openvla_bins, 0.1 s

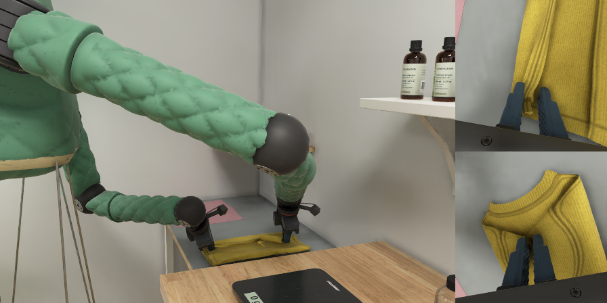R 196 288 1355, 3 81 58, 12 58 -81, 8. L -56 298 1309, 24 61 75, 26 71 -66, 18. Base. Camera 1360, 0 -98 -18

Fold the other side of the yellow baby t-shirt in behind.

128 128 127 128 128 128 55 128 128 128 128 128 128 56 128 128 128
